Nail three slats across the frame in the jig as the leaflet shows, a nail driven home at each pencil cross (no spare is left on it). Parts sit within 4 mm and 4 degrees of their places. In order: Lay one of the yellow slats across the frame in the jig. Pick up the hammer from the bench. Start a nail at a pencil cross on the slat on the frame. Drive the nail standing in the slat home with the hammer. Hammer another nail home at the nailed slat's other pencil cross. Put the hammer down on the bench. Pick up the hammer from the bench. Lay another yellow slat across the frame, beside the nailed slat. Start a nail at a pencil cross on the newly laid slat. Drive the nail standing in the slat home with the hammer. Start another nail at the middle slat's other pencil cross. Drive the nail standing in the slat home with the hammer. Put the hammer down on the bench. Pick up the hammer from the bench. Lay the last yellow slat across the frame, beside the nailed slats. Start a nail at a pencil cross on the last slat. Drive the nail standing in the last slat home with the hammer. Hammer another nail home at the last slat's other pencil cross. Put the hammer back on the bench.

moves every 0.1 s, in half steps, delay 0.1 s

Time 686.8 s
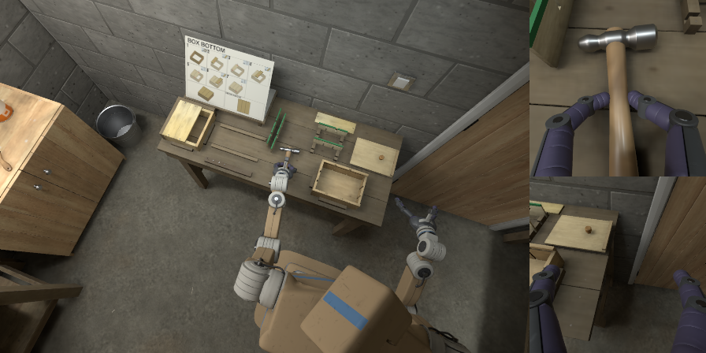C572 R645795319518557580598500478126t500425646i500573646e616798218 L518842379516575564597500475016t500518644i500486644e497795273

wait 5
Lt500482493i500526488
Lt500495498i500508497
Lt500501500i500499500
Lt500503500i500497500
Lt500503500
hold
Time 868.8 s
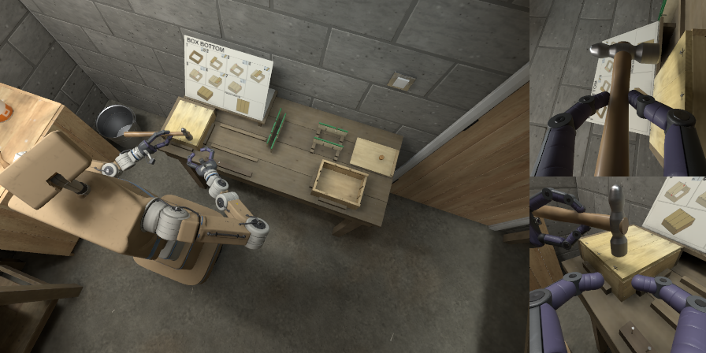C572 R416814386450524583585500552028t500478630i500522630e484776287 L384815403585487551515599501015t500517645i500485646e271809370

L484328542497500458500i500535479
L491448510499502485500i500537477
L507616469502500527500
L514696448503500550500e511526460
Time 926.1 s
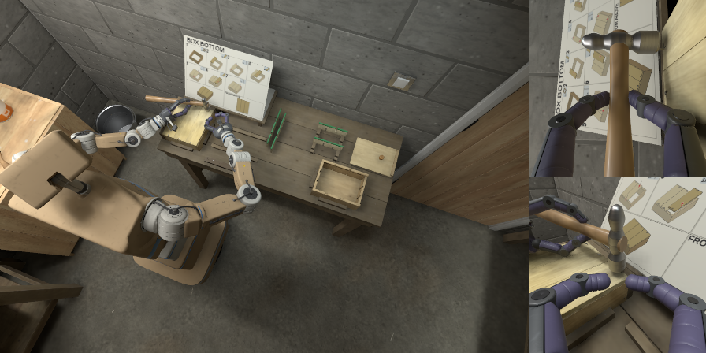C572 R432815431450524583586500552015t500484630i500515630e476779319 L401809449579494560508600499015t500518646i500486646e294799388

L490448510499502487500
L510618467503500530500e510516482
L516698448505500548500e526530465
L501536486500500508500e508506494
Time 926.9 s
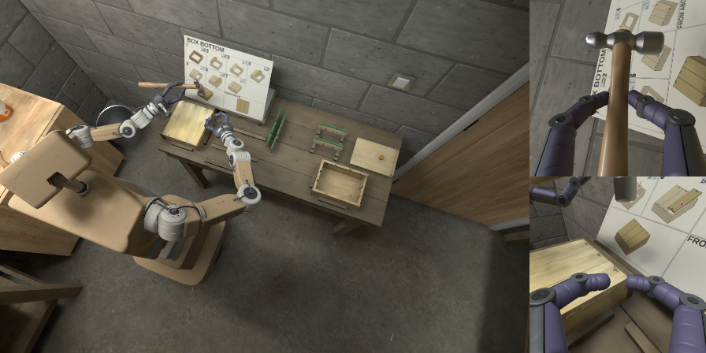C572 R432814432450524583586500552015t500484630i500515630e476779319 L399788454577482561525597498015t500518646i500486646e292794393

L516698446505500550500
L501536486502500509500e505504495
L486334536497500458500e490466537
L480328541497500458500e490466537
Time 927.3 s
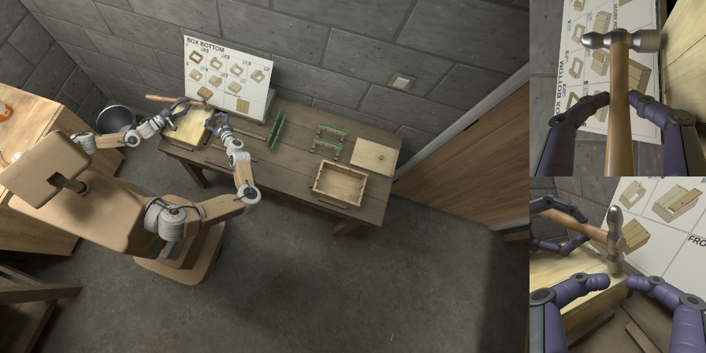C572 R432815431450524583586500552015t500484630i500515630e476779319 L401809449579494560508600499015t500518646i500486646e294799388

L489428514e497486512
L496486499499502496500e502500500
hold
L498496498500500498500
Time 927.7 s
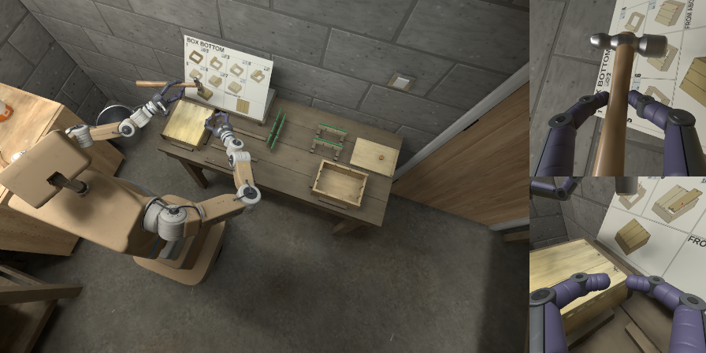C572 R431815431450524583586500552015t500484630i500515630e476779319 L399787454578481560526597497015t500517646i500485646e292794393

hold
L496496499
L496494501500500502500
L499512496500500508500
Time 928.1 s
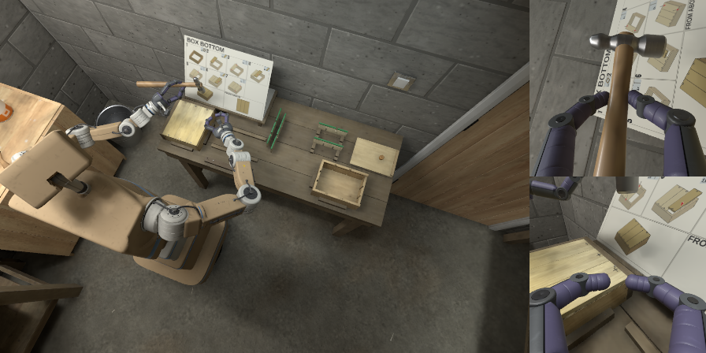C572 R432815431450524583586500552015t500484630i500515630e476779319 L399787455578481560525597497015t500517646i500485646e291794393

L509620469505498534500
L514698450505498550500e525532465
L501542486502500511500
L483336537497500460500
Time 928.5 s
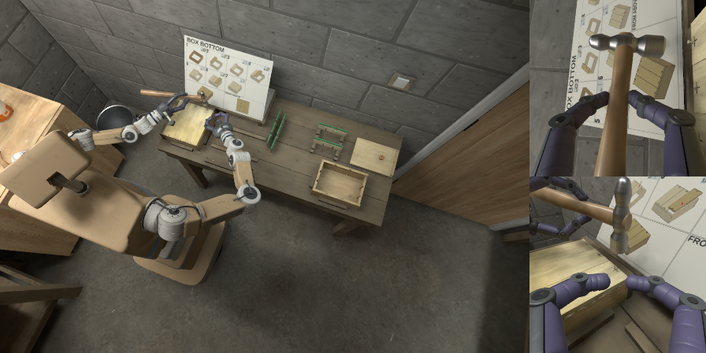C572 R431815431450524583586500552015t500484630i500515630e476779319 L401810449579497561504600500016t500517645i500485647e293798389

L482328541495500460500
L492450508499502487500
L508618467504500528500e510516482
L514698446505500548500
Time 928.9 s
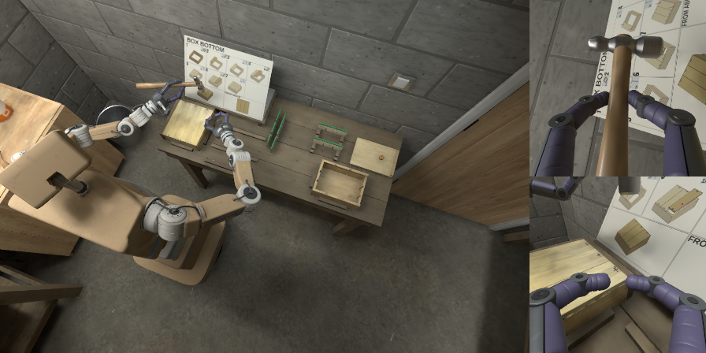C572 R431815431450524583586500552015t500484630i500515630e476779319 L399788455578484561521598497015t500517646i500485646e291795393

L501536488502500509500
L485334538495500460500e489470532
L483330539495500460500
L492452508499500487500
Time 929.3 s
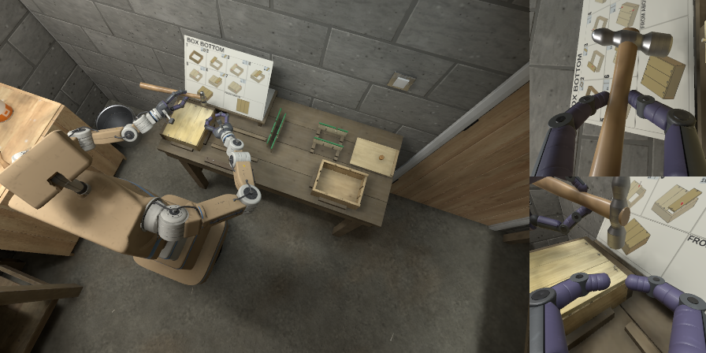C572 R432815431450524583586500552015t500484630i500515630e476779319 L400795453579488561516599498015t500518646i500485646e292795392

L507616469504500528500
L516698446507500549500e525534463
L502544484502500511500e508506494
L483334539495500460500e487468532
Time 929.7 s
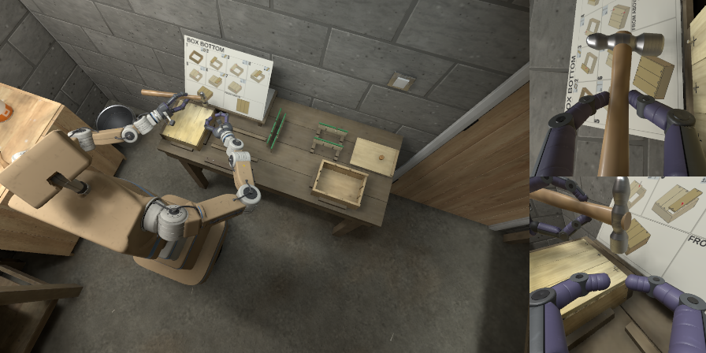C572 R431815431450524583586500552015t500484630i500515630e476779319 L401813448580499560502600500015t500518646i500486646e293798389

L480326543495500458500
L492446508499500487500
L508616467504500528500
L516696446507500549500e525534463
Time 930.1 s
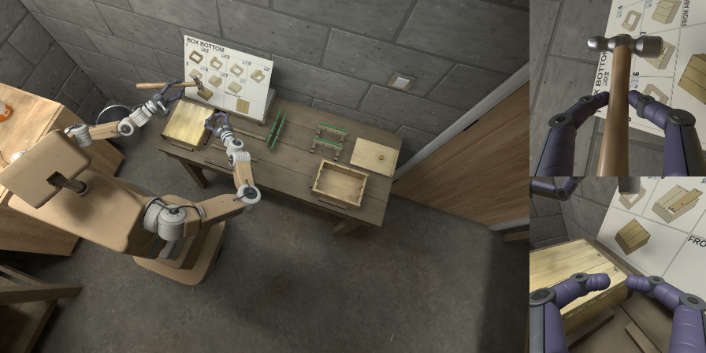C572 R431815431450524583586500552015t500484630i500515630e476779319 L399789455578485561521598497015t500518646i500486646e291794393

L502546484502500511500e508506494
L482330541495500458500e488468534
L482326543495500458500
L492450508499500487500
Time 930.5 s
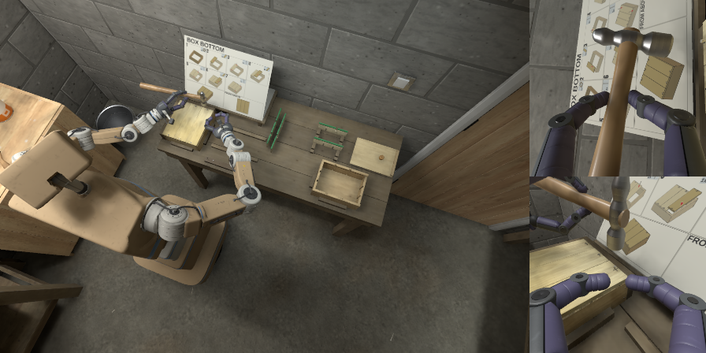C572 R432815431450524583586500552015t500484630i500515630e476779319 L400795453579488561516599498016t500518646i500485646e292795392

L508616467504500528500
L516698446507500549500e525534463
L502546484502500511500
L483334539495500460500
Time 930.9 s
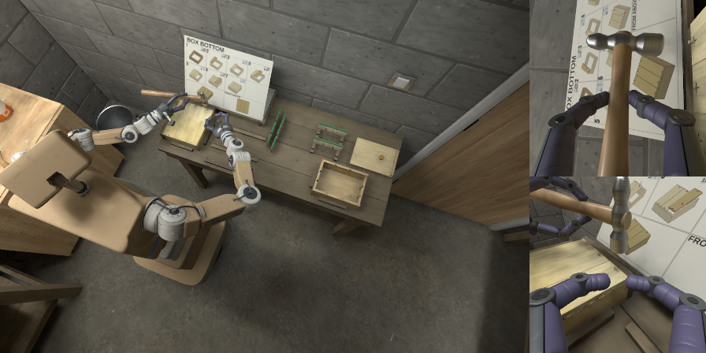C572 R431815431450524583586500552015t500484630i500515630e476779319 L401811449580497560503600500016t500517646i500485646e293798389

L480326543495500460500
L492448508499500487500
L510616467504500528500e512518482
L516696448507500549500e524530467
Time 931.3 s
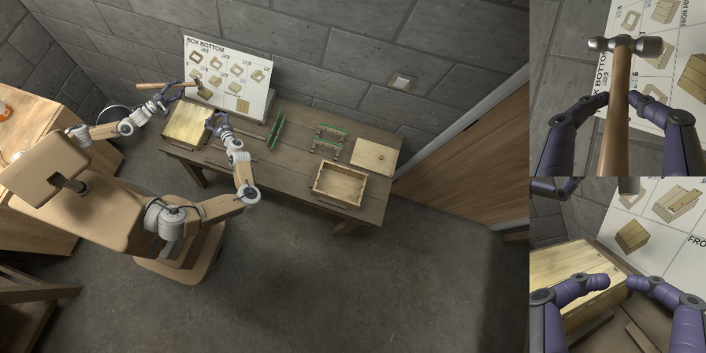C572 R431815431450524583586500552015t500484630i500515630e476779319 L399789455578485561521598497015t500518646i500486646e291795393

L501538486502500509500e506506493
L483332537495500460500e487468532
L480328541495500460500t500471485i500536478
L489428514
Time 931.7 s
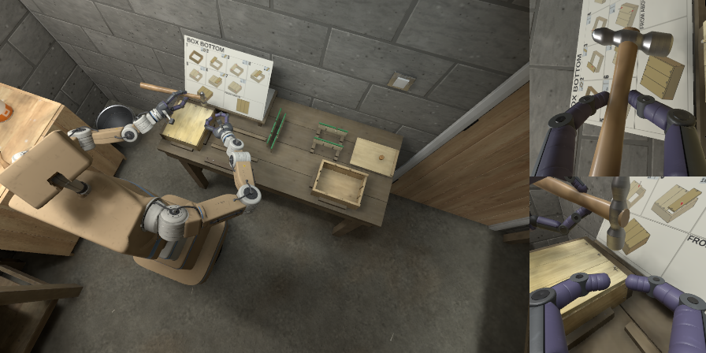C572 R432815431450524583586500552015t500484630i500515630e476779319 L400795453579488561516599498016t500518646i500485646e292795392

L496488499501500494500
hold
L498496498
hold
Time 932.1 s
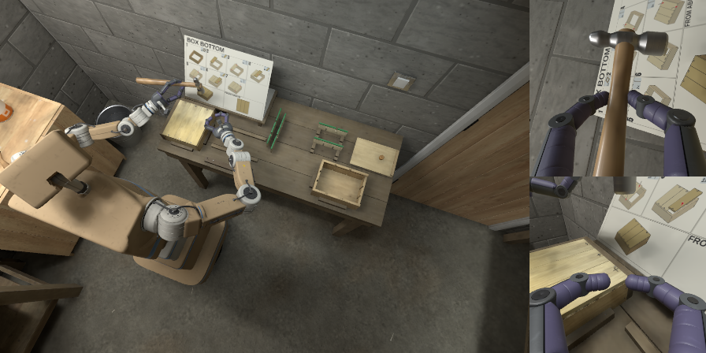C572 R431815431450524583586500552015t500484630i500515630e476779319 L399787455578483561523597498015t500517645i500485646e291794393

hold
L497498497501500496500
L495500495504500493500
L495500495i500538476
